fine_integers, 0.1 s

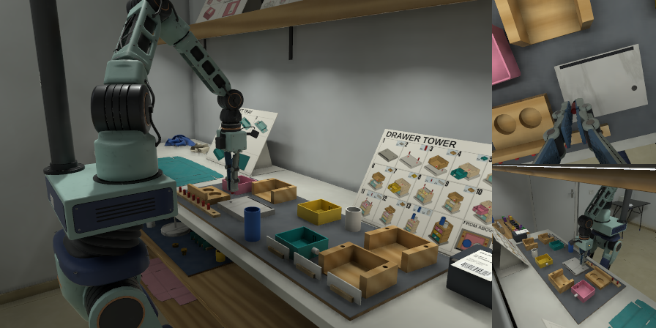R 431 217 85, 0 0 -100, 0 -100 0, 9. Base. Camera -213 -849 466, 53 81 -24, 83 -55 -1
43128,21703,8515,-31415,28,-74,858,0,0,0

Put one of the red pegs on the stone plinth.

42419,21638,7596,-31411,25,-70,28,-23,18,1
